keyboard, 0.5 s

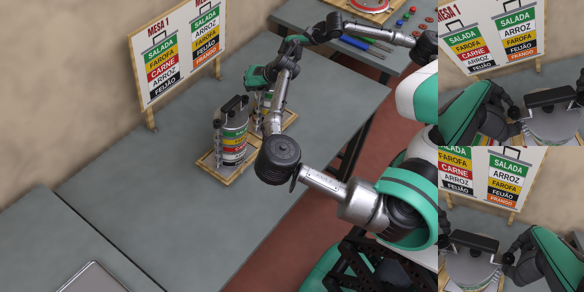R 232 962 1183, -27 94 -23, -65 0 76, 9, tips 14 30 124, 15 63 125, 7 45 62, -10 43 56, -22 42 51. L 138 964 1075, 16 94 30, 88 0 -48, 20, tips 15 -22 125, 15 -71 126, 6 -43 74, -10 -40 66, -22 -39 59. Base. Camera 1201, 0 76 65, 100 0 0

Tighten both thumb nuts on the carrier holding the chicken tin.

R> x9 L> w1 x10 thumb 0 -5 1 index 0 10 0
